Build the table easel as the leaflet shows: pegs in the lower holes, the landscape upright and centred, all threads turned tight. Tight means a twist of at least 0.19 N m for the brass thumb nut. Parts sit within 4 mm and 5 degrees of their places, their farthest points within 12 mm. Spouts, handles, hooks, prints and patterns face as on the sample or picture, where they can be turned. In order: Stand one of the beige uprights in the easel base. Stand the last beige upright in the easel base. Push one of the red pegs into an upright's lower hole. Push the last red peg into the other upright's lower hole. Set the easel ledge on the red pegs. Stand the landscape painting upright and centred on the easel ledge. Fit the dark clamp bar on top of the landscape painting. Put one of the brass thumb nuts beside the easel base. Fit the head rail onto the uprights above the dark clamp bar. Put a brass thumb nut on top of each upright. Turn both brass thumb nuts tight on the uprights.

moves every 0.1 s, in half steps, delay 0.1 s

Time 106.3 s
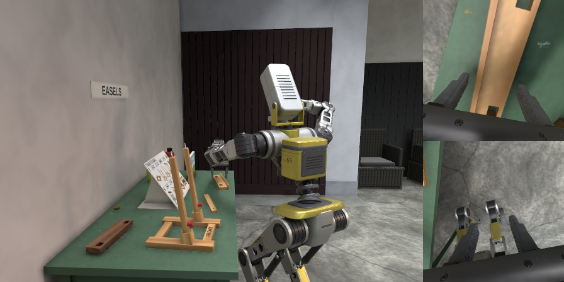C508 R595558649500600500590500544050e665519657 L511627682500600500401500487078e504574610

L500516500
L500508500
L500504500500500500460
L500500500500500500460
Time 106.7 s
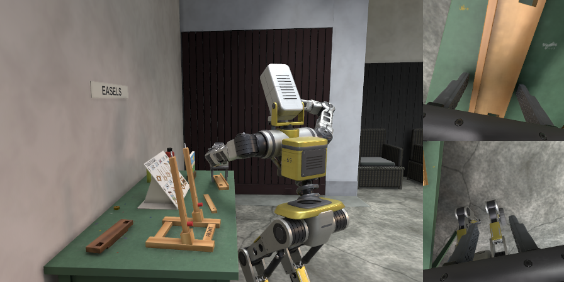C508 R595558649500600500590500544050e665519657 L511629682500600500401500487058e504575610

L500498500500500500460
L500498500500500500490
L500496500500500500490
L500490500500500500490
L500480500
